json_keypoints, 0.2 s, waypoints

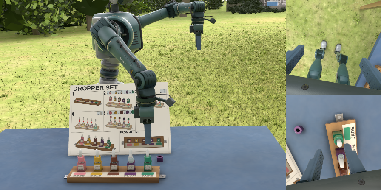R 229 -735 139, 1 -1 -100, 5 -100 1, 42. L 460 62 350, 0 0 -100, 0 -100 0, 110. Base. Camera 321 -1948 612, -8 96 -25, 100 7 -4
{"right": {"points": [228.6, -733.5, 258.5, 227.7, -704.2, 138.1, 230.9, -765.8, 138.9]}, "left": {"points": [460.4, 61.9, 470.3, 460.5, -3.1, 350.3, 460.4, 126.9, 350.3]}, "base": [0.0, 0.0, 0.000]}

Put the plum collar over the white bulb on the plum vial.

{"right": {"points": [239.7, -705.0, 255.8, 231.1, -676.6, 135.5, 249.5, -735.5, 136.1]}, "left": {"points": [460.7, 61.7, 470.5, 460.8, -3.3, 350.5, 460.7, 126.7, 350.4]}}
